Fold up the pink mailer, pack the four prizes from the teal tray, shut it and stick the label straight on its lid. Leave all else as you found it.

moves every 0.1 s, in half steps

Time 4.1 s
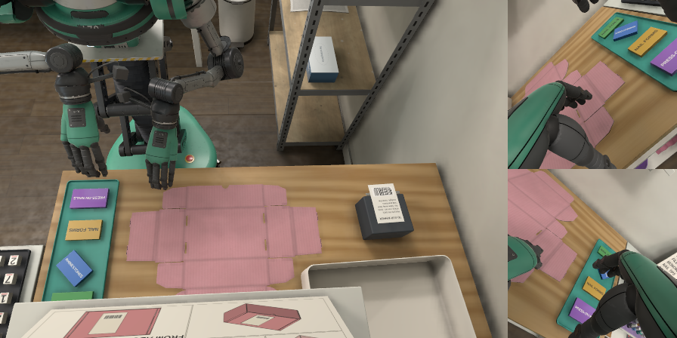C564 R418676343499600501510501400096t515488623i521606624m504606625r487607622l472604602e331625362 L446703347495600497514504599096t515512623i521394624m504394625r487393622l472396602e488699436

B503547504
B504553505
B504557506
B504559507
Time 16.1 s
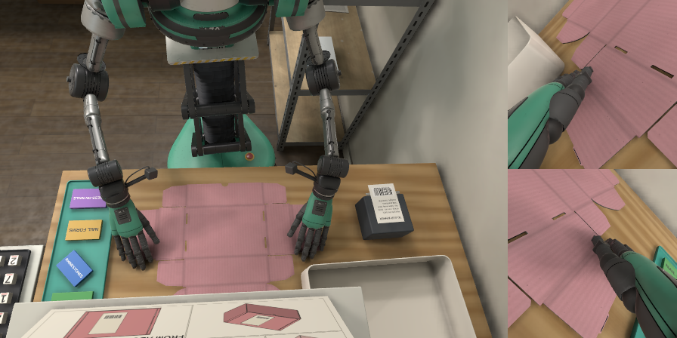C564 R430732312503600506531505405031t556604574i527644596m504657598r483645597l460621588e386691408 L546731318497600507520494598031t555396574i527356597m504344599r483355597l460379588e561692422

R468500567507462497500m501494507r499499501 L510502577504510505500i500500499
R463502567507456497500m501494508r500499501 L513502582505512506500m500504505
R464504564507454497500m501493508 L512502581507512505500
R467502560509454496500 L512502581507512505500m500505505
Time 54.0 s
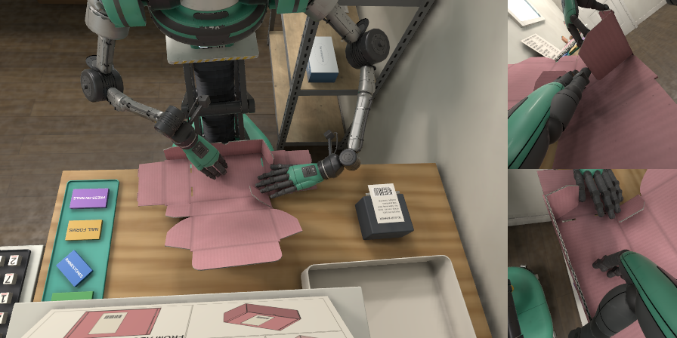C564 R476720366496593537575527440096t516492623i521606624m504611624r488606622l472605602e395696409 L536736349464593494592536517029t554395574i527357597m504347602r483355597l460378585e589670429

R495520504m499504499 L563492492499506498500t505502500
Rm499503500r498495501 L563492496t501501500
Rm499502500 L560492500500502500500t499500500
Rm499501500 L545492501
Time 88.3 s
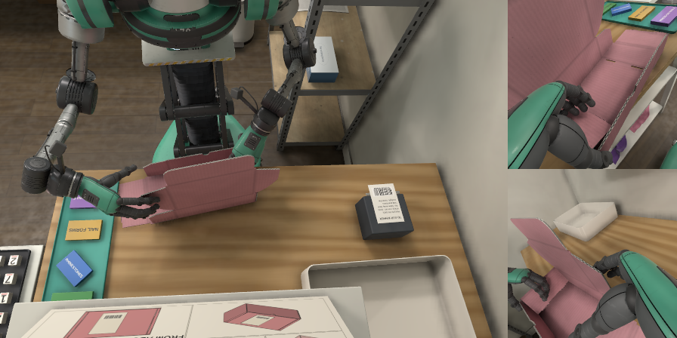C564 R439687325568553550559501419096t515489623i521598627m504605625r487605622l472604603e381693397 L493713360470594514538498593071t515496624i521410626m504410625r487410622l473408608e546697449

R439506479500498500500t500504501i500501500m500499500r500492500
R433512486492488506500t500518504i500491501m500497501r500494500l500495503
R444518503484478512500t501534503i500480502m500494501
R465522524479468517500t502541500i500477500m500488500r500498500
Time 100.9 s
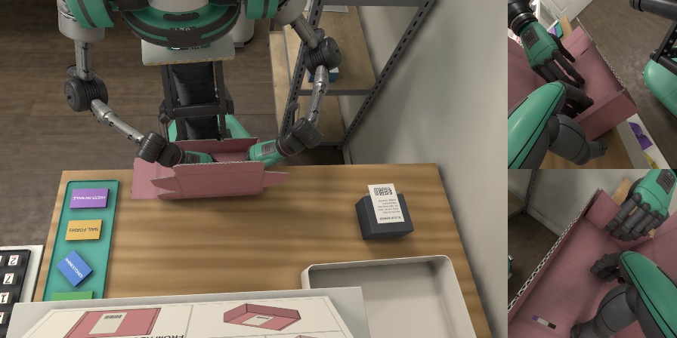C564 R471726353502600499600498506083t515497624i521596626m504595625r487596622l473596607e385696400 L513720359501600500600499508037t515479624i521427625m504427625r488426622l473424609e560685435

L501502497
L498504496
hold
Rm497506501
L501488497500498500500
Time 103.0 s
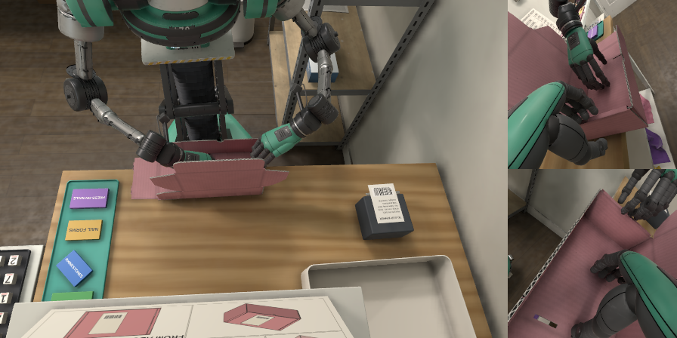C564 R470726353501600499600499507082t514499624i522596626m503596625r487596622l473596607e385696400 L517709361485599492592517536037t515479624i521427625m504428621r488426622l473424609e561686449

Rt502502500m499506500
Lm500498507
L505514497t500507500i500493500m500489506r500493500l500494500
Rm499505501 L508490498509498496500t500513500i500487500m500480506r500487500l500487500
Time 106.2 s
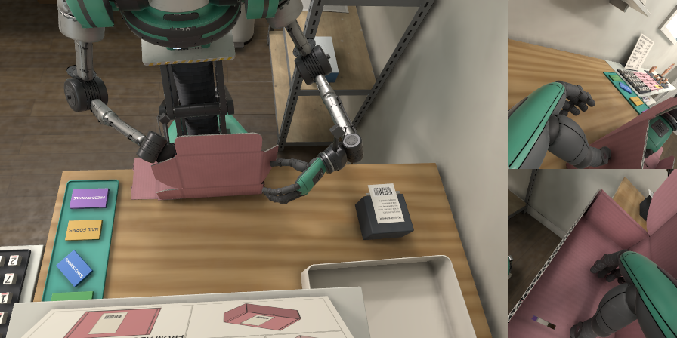C564 R471726353502600499600498507083t515497625i522596626m504596626r487596622l473596607e385696400 L518693337410538522524500597067t515492624i521410625m504409625r487409622l473407608e554689430

L474510528t500506500i500503500m500503500r500503500l500503501
Rm497505500 L468506522
L464502513t501497500i500506500m500505500r500504500l500503501
L461496503t501496500i500506500m500505500r500504500l500506501
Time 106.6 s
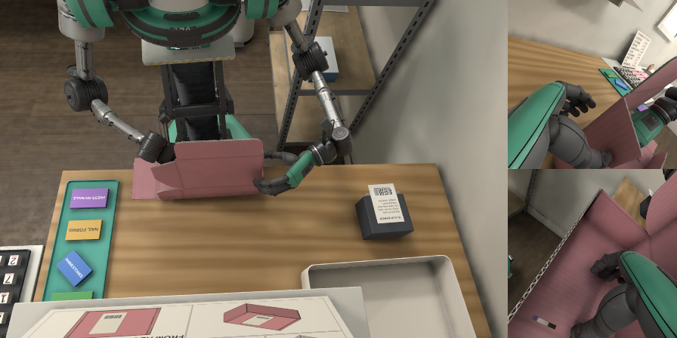C564 R471726353501600499600499507083t515497624i522596626m504596625r487596622l473596607e385696400 L511693342410538523524500597066t514495624i521415625m504413625r488413622l473411609e552692436

L461492492t501490500i500506500m500510500r500509500
Rt500504500 L464492484t501490500i500505500m500505500r500504500l500504500
L472494483t501502500i500505500m500505500r500505500l500503499
L483498488i500505500m500505500r500505500l500503500
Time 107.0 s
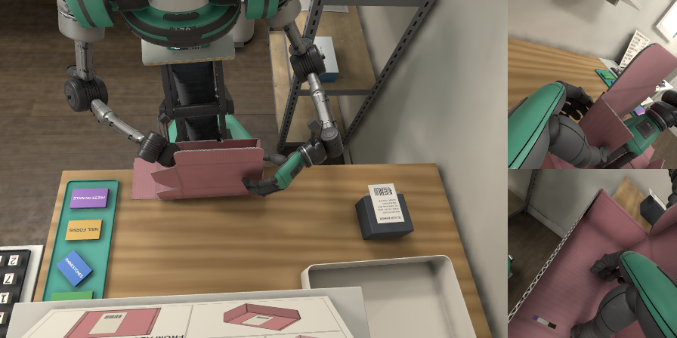C564 R471726353501600499600499507084t515497624i522596626m504597625r487596622l473596607e385696400 L504692340410538523525500597054t514490624i521421625m504421625r488419622l473417609e551693434

Li500505500l500504500
L498500496i500505500m500505500r500505500l500505500
Rt500504501 L498498496i500505500m500505500r500506499
L497498495i500505500m500505500r500506499l500504500
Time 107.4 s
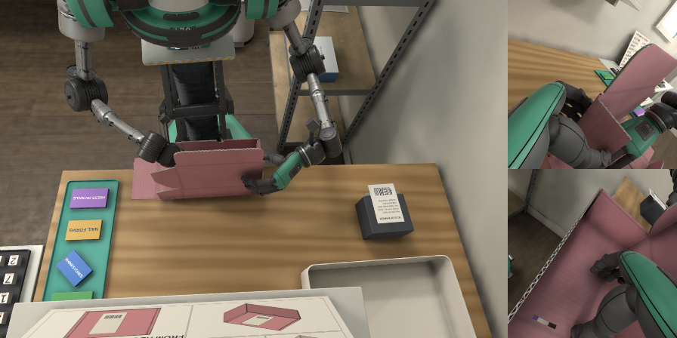C564 R471726353501600499600499507083t515498624i522596626m504597625r487596622l473596607e385696400 L504691339410538523524500597052t514495624i521428625m504427625r488427622l473422609e550693434

L497500495i500504500m500505500r500506500l500505500
Rm498504502 L497500495i500504500m500505500r500504500l500505500
L496500495i500504500m500505500r500505500l500505500
L496500495i500504500m500505500r500505500l500505500
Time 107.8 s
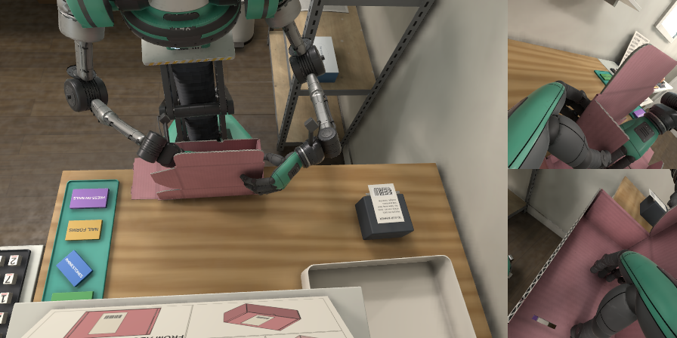C564 R471726353502600499600498507083t515497624i522596626m504596625r487596622l473596607e385696400 L503691339410538523524500597047t514495624i521432625m504434625r488433621l473428609e550693433

Li500504500m500505500r500505500l500505500
Li500499500m499505500r500505500l500505500
Lm499502500r500505500l500505500
Rt500504501 Lt502479499i499508498m500503498l500506500
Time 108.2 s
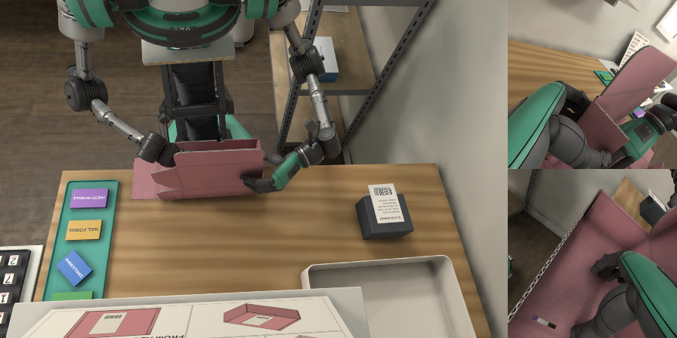C564 R471726353502600499600498507083t515497624i522596626m504596625r487596622l473596607e385696400 L503691339410538522524500597046t513495624i521433625m504437626r488439622l473435609e550693433

Lt504461494i499518495m501508496
Lt505451486i499524491m501512494
Rm497504501 Lt503466489i499521491m501513494
Lt502476489i499524490m500517495r500504500l500504500
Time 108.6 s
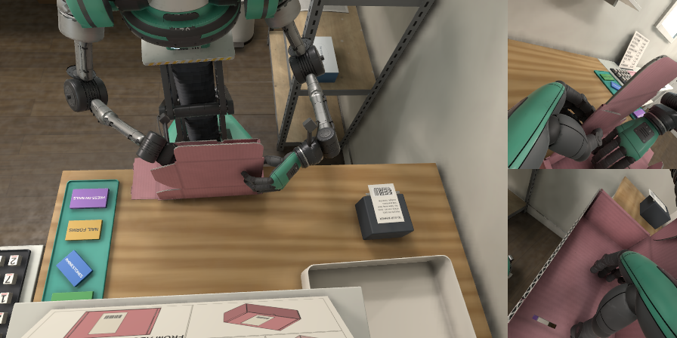C564 R471726353502600499600498507083t515498625i522596626m504597626r487596622l473596607e385696400 L502691339410538522524500597005t516464621i519444623m505444622r488440622l473438609e550693433

Lr500509500l500509500
Lt502475488i500525490m502517494r500511500l500511500
Lt503470486i498526489m505519492r500509500l500509500
Rm497503501
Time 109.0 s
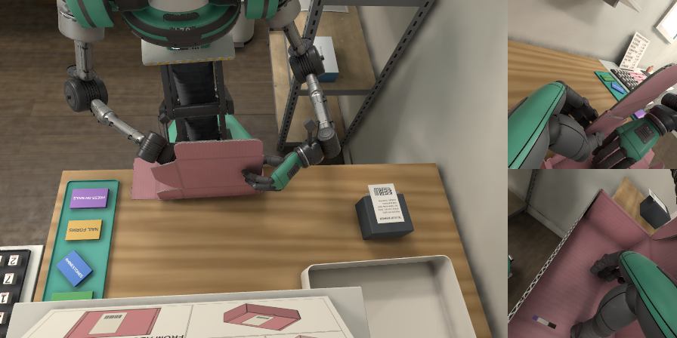C564 R471726353502600499600498507083t515498625i522596626m504596625r487596622l473596607e385696400 L502691338410538522524501597004t516469623i521450625m502449625r487450623l472450610e550693433

Lt500483494i499512495m502509496r500501499l500499500
L505502502t500498499i500498499m499498499r500497500l500496500
L510504502t500499499i500497499m499497499r500496500l499495500
L512504501t500500499i500497499m499497499r500497500l500496500
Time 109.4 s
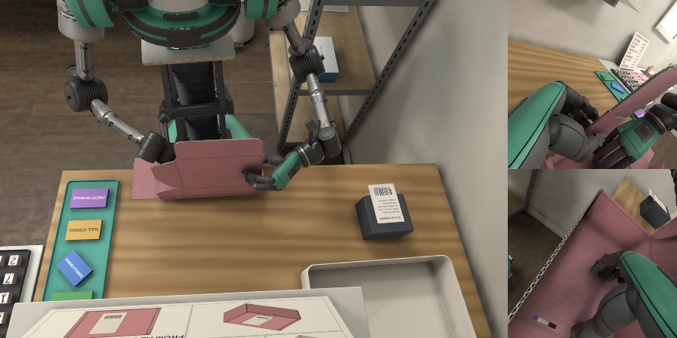C564 R471726353501600499600499507083t515498625i522596626m504596625r487596622l473596607e385696400 L503691339410538522524501597008t516469622i521446625m501446625r487447623l472446609e550693433

L513504500t500501499i500498499m499498499r500497499l500496500
L512504501t499502499i499499499m499498499r500497499l501496500
L512502501t499508501i500489500m499489500r501490499l500489500
Rt501504500m498503500 L511502499t499515502i499480500m501482500r500476499l499483500
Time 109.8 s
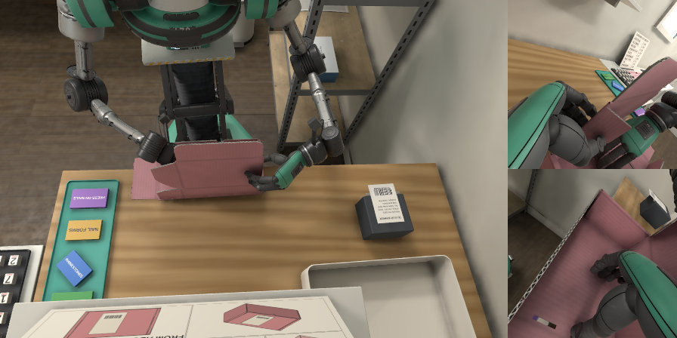C564 R471726353502600499600499507083t515498625i522596626m504596625r487596622l473596607e385696400 L505691340410538522524500597024t515477623i521437625m500438624r487439622l472438610e551693434

L511504499t500522501i500473499m503473499r500480500l500482501
L509504500t500520500i500482500m503485500r500489500l500486500
L506502499t501515499i500495501m503493501r501494500l501489499
Rt501504501i499500500 L506502499t500500501i500503501m501501501r501496500
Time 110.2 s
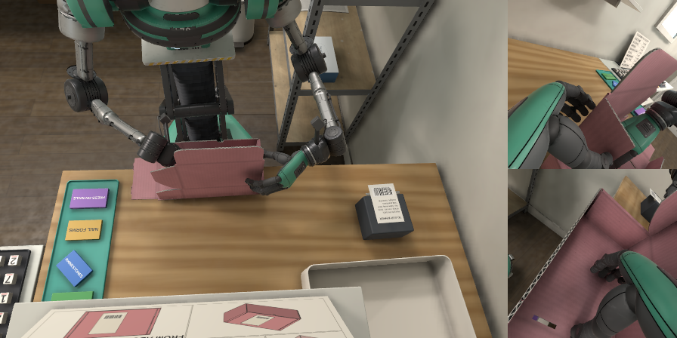C564 R471726353501600499600499507084t515497624i522596626m504597624r487596622l473596607e385696400 L507691340410538522524500597066t515499623i521417625m504419625r487422622l472419609e551692434

R496508497t501499501i499505500m498508501r500505500l499505498 L518502500t500494501
R495486498t501492500i499511498m498514501r500508500l500507496e503502501 L532502502t500492501
R474472497t501489498i500509498m498516500r500508500l500508496 L544500503
R438468501m501506500r500506500 L550498507t500497500
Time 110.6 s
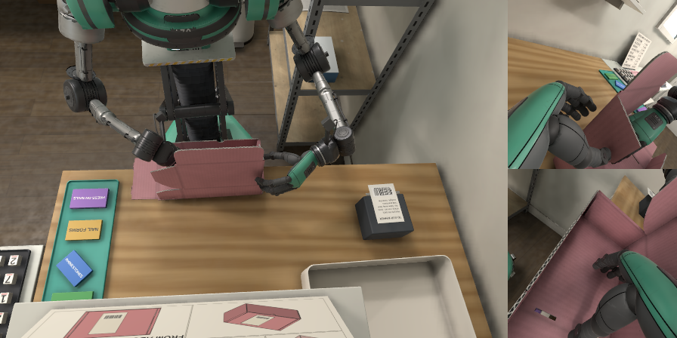C564 R467722352500600500600500506096t516490623i521606624m502611625r487605622l473602604e384696400 L515692341410538522524500597057t515492625i521420625m504419625r488419622l472417609e553691435

R407478505500502500500t499496499m502498500l499504498 L555498522498504496500t500497500
R392486506m502495500 L563500543496508487500t500496500
R389492505 L551504555491516476500t500502500i500495500m500495500r500495500l500496500
R388492503 L522508560485524465500
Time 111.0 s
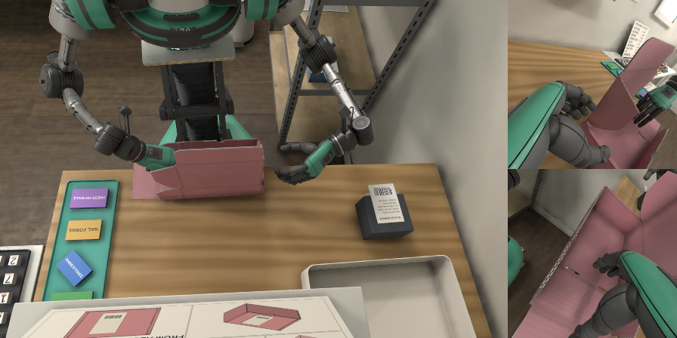C564 R444719353500600500600500505096t515487623i521606624m504607625r487607622l472604602e368692407 L526692350418550527532502595058t515490625i521417625m504417625r488417622l472415609e559688439

R388494503e432472544 L497512563482528458500t500503500
R388494503500502500500e438470547 L488512563483530455500r500498500l500498500
R388494503e442464546 L487512564483530455500
R388492503501502502500e447462543 L487514564481528456500
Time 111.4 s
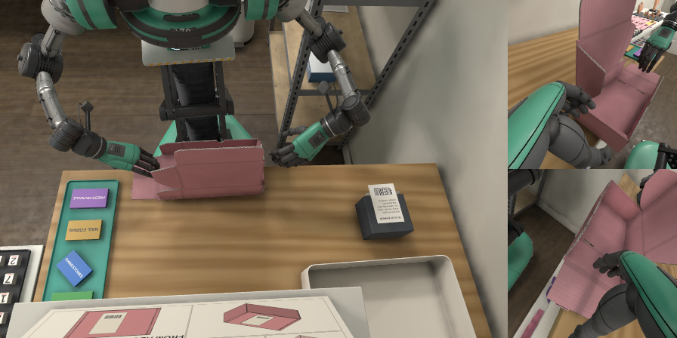C564 R419717354501600499600499504096t515487623i521606624m504607625r487607622l472604602e354685418 L525696365446578533552500585062t515492625i521415625m504415625r488414622l472412609e564683447

R413494504 L479514559480528459500
R459498502 L468512549480530459500
R490500498 L445512533476530460500
L418512515472530465500
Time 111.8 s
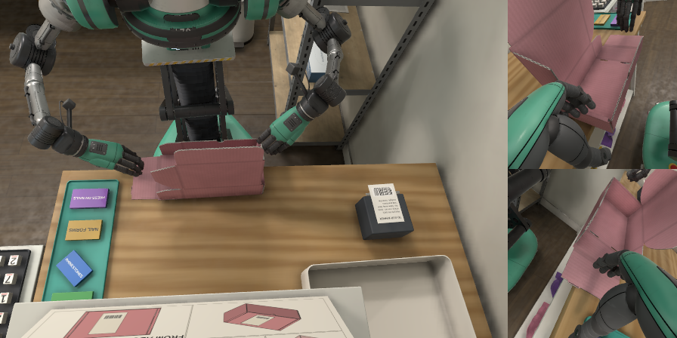C564 R411717354500600500600500504096t515487623i521606624m504607625r487607622l472604602e349682422 L517700374479594526569495572062t515492625i521415625m504415625r488414622l472412609e568679454

L402512499469530468500
L394516491467528469500
L407530474468520475500
L435550449472510484500
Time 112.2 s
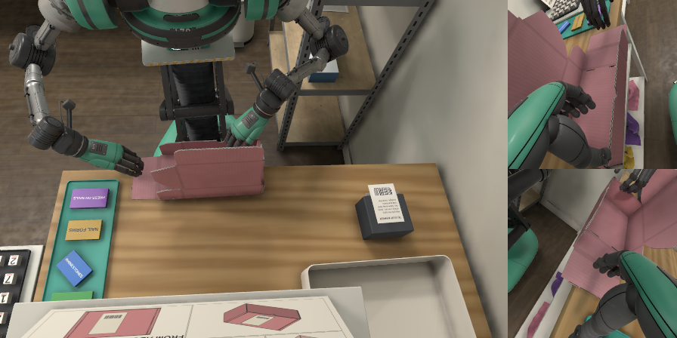C564 R411717354500600500600500504096t515487623i521606624m504607625r487607622l472604602e349682422 L498706369503600505580495560062t515492625i521415625m504415625r488414622l472412609e566682444

L459566433476500492500e454542473
L470574428479496493500e452540483
L479572443484496494500
L490564469490498498500
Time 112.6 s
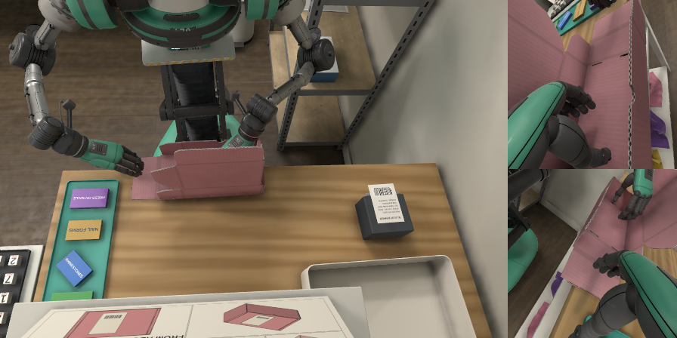C564 R411717354500600500600500504096t515487623i521606624m504607625r487607622l472604602e349681422 L492720356508599492579499561062t515492625i521415625m504415625r488414622l472412609e557689439

L497554490
L501540497
L500526500
hold
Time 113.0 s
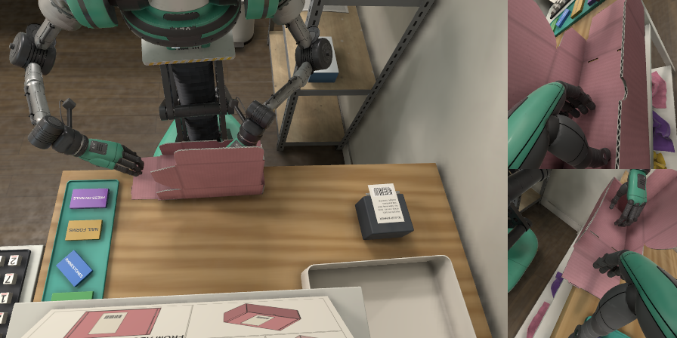C564 R411717355500600500600500504096t515487623i521606624m504607625r487607622l472604602e349681422 L491725355507599489579501561062t514492624i520416625m504415625r488414622l472412609e555690441

Li501498501
Li502497501
hold
Lt501499500i502496500
Li502495500
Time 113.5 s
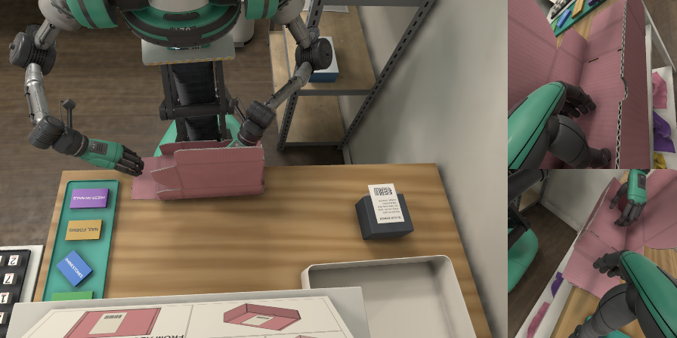C564 R411717355500600500600500504096t515487623i521606624m504607625r487607622l472604602e349681422 L491725355507599489579501561062t514492624i520417625m504415625r488414622l472412609e555690441

R500500496 Lt501499500
Li502495501
Lt501499500
Li502494501
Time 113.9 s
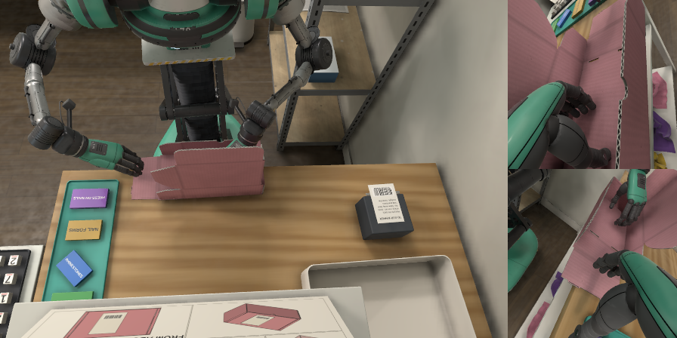C564 R411717354500600500600500504096t515487623i521606624m504607625r487607622l472604602e349681422 L491725355507599489579502561062t515492624i521416625m504415625r488414622l472412609e555690441

Lt501498500
Rt500501500i500498501 Li502493500
Rt518511503i501505499m500503500
Rt546537498i503518491m500516497r499507497l499502499
Rt559567480i505531480m500528491r498516494l496506496 Li502493500
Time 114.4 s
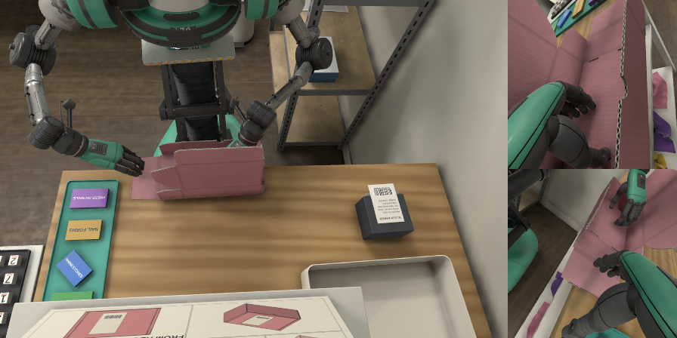C564 R411717354500600500600500504096t535499625i522612622m504612625r487608621l472604602e349681422 L492725355507599489579502561062t515492624i521416625m504415625r488414622l472412609e556690441

Rt539587460i505530477m500537482r496530483l492513490
Rt499582454i503520483m500530481r496530479l491514487 Lt502499501i503492500
Rt480552469m500515488r497518485l492513487
Ri501505495m500507493r499508492 L501524502
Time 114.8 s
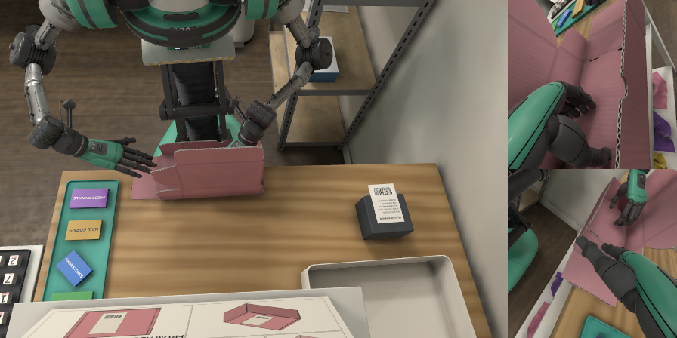C564 R411717354500600500600500504034t568596578i526638603m504651605r483642601l463618591e349681422 L492725355507599489579501561061t515492624i521415625m504415625r488414622l472412609e555690441

Rt488507498r500503496 Li502492500
R497506504501500497500t494503499i500503496 Lt501499500
R484536528502496486500i500503496l499502497
R473566555503490474500 L501524502
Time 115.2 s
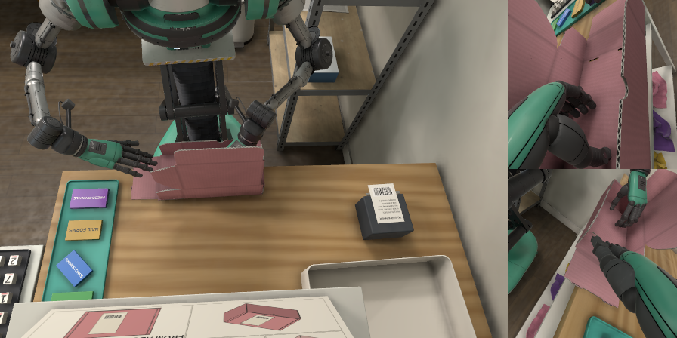C564 R410720357504600500600496505029t555603575i526641601m504654602r483644597l460621588e349682426 L492725355507599489579501561062t515492625i521415625m504415625r488414622l472412609e555690441

R477562577501488475500 Li502491500
R489542588501490484500 Lt501500500
R504526591502494490500l500502497
R520520588503496492500
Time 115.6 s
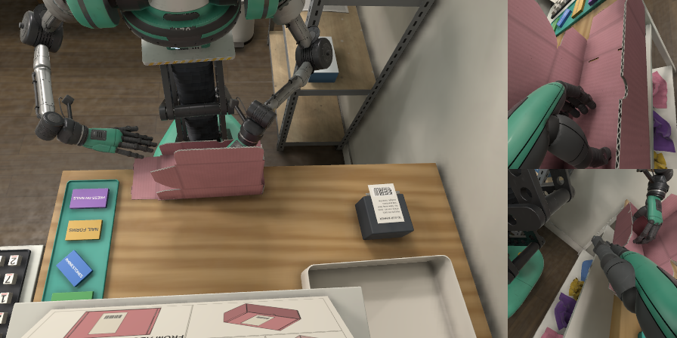C564 R408730376519598502598481511029t555604575i526641600m504654602r483644597l460621588e350681446 L492725355507599489579502561062t515492624i521415625m504415625r488414622l472412609e556690441

R549514561501504497500 Li501491500
R576510528502512499500
R575512490503508496500e527532487
R556514460501502493500 Li502491500
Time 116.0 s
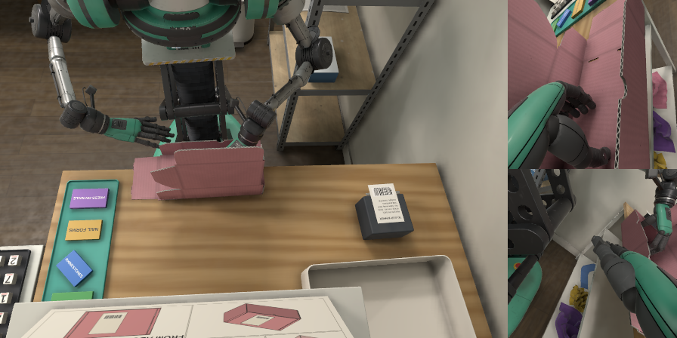C564 R421732384521598501597479507029t555604575i526641600m504654602r483645597l461621588e354683452 L492725355507599489579502561061t515491624i521415626m504415625r488414622l472412609e556690441

R530512437500498491500
R511506426502494490500
R511504421502492490500l498502496 L500522500i502490499
R521506423502492490500r500499501l498503496
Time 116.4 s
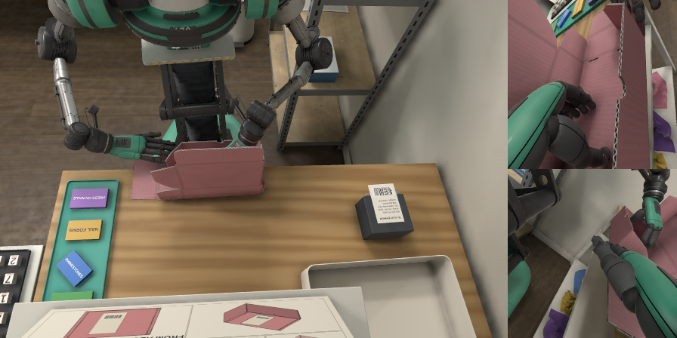C564 R426734369528596503595472511029t555604575i526641600m504654602r485644598l461621588e358690437 L492725355507599489579502561061t515491624i521415626m504415625r488414622l472412609e556690441

R535508430502492490500r497499502l499502497 Lt501501500
R548508439502492490500m498501499r498501500 Lt502501501
R559508461501490493500r499501499 Li501494500
R563510483501490493500r500501499 Lt502500501i501495500
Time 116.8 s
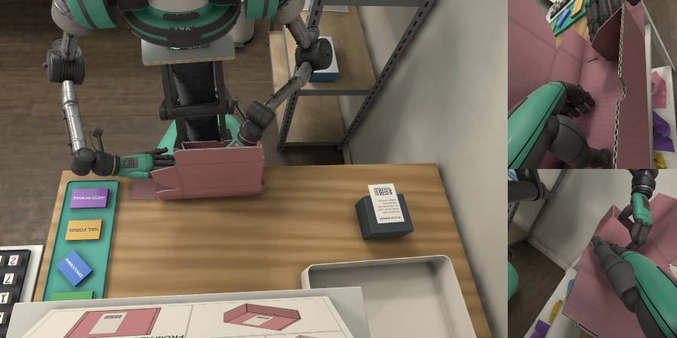C564 R436736357534594507592465517029t555604575i526641600m505654602r482645598l461621588e366695422 L491725355508599489579501561065t514492625i522409625m504415625r488414622l472412609e555690441

R558510505502492495500m499501498 Lt501499500i500499500
R546510518500494496500i500502497m499502497 Lt501490500i499506501m501502500
R525506515499496498500i501502497m500502498 Lt502480498i499512501m501505500
R504502505m501502498 Lt502473496i499516500m500507499
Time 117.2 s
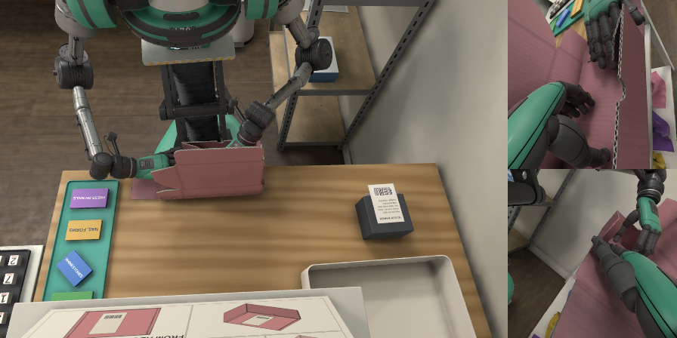C564 R446738359537593509590462522028t555604575i525641601m504654602r482645597l461620588e371697420 L491725355507599489579501561063t514491625i521409625m504416625r488414622l472412609e555690441

R477498498499504503500i502503496m501502497 Lt503476497
R454494496499510503500i502504495 Lt502491499i500514500m500501500
R444492498500514504500 Lt499517502i500507500m500498501r500504500l500503500
R441490502500514504500i502504494m500502498 Lt499523502i501503500m500493501r500500499l500500501
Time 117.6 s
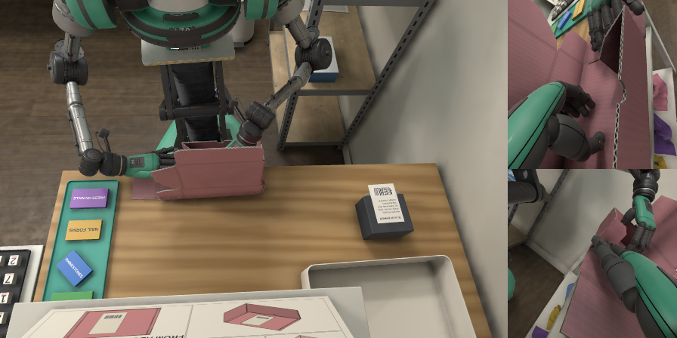C564 R437737359535593506592464516029t555604575i527642599m505653603r482645597l461620588e366695424 L490725355506599488579503561039t516471622i521413625m504420625r488415622l472413609e555690441

R440488504498514505500i501504494m500502498e471486536 Lt499524502r500499500
R437486499499514507500i500504495m500502497 Lt500524501r500498500
R431486476500516513500i500502497 Lt501524501i500504501
R426484447500516518500i500502497 Lt501523500
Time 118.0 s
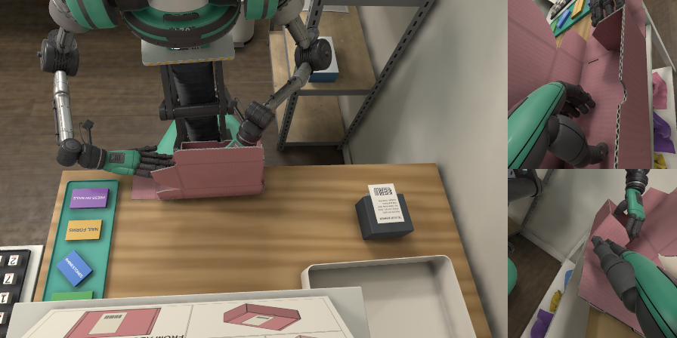C564 R423734358530595502595470506030t555604575i527644597m505653603r482645597l461621588e360692430 L491725355507599489579501561059t514488624i521413625m504414625r488414621l472412610e555691441

R431482431501514520500i500502497m500502498 Lt502518499
R445484422502514517500i500502497m500502498 Li500506501
R471490412501512511500i500502498m500502497 Lt501496500
R499494405500510504500i500502498m500501498 Lt500489501
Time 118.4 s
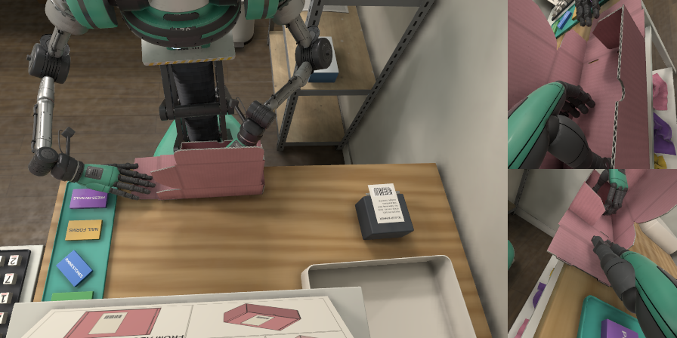C564 R411731341519598500598481496030t555604575i527643598m505654602r482645597l461621588e358689418 L491725355506599488579503561076t515504623i521412625m504414625r488414621l472412610e555690442

R527496409499508503500i500502497 Lt500487501i501508500
R546498425i500502498m500502498 Lt500487501i501509500
R560504464498496496500m500502498 Lt500488501
R564508505498490492500m500502497 Lt500488500i501510500
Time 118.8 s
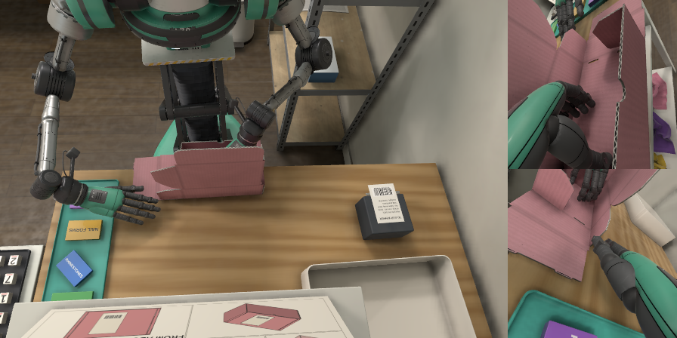C564 R419730326519598499598481494031t555604575i527645595m505654602r482645597l460621588e366690404 L491725355506599489579502561070t515498624i521411625m504414625r488414621l472412610e555690441

R546512536499486489500i500499500m500501498 Lt500487500i500511500
R526514550498486487500i500499501 Lt501488500
R523512558498488487500m500502498 Lt501489500i500512500
R530512561501492488500i502498502m500502498 Lt502490500i500512500
